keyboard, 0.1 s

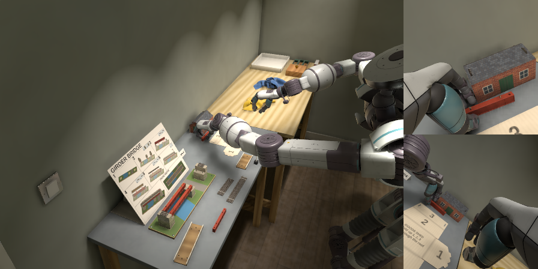R 324 916 1657, -25 94 23, -88 -32 35, 14, tips 21 41 153, 30 75 154, 5 75 154. L -3 1063 1602, -4 95 32, 87 19 -45, 21, tips 22 -37 153, 30 -79 154, 5 -79 154. Camera 1939, -1 55 84, 100 2 0

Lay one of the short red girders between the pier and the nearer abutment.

R> x1 L> x1 thumb 0 -1 0 index 0 1 0 middle 0 2 0
